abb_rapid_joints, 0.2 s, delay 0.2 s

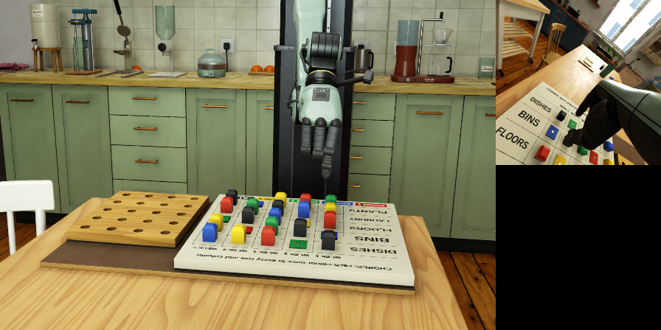R joints -13 18 107 -5 -86 7, 661 133 181, 4 1 -100, 100 7 4, 18, tips 19 31 149, 20 83 150, 8 52 89, -13 49 80. Torso joints 648. Camera 1775 248 463, -94 -23 -25, -24 97 1
MoveAbsJ [-12.9,18.0,107.4,-5.3,-86.2,7.4], vmax, fine, tool0;
g_MoveTo 17.8;
Set_thumb [19.2,30.5,148.6];
Set_index [20.1,82.6,150.2];
Set_middle [8.3,52.1,89.0];
Set_ring [-13.2,48.6,79.5];
Set_torso [648.2];

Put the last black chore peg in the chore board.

MoveAbsJ [-12.8,17.5,109.5,-5.2,-88.5,7.0], vmax, fine, tool0;
g_MoveTo 18.1;
Set_thumb [19.5,30.8,148.6];
Set_index [19.7,83.0,150.2];
Set_middle [8.2,52.1,88.6];
Set_ring [-13.2,48.6,79.6];
